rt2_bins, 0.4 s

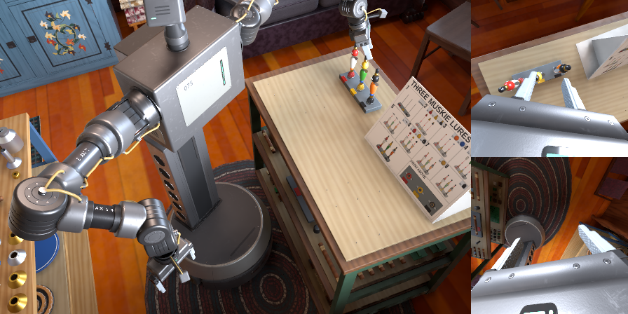R 366 -430 241, 0 0 -100, 0 -100 0, 110. L 349 654 263, 36 19 -91, 47 -88 0, 50. Base. Camera 857 -604 1355, -44 41 -80, 76 64 -9

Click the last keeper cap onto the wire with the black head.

0 128 128 128 128 128 128 0 112 97 162 128 129 128 0 128 128 128
